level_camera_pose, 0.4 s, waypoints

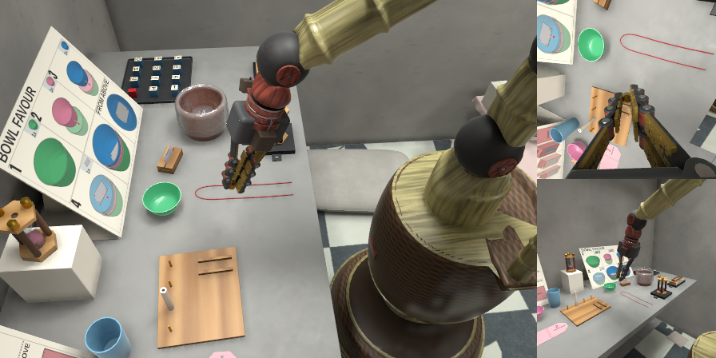R -69 642 530, -33 94 -5, 88 32 34, 12. Camera 801, 0 77 64, 100 0 0
R483660382467594495588532534012

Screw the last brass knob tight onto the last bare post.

R494660418471596503580522556000
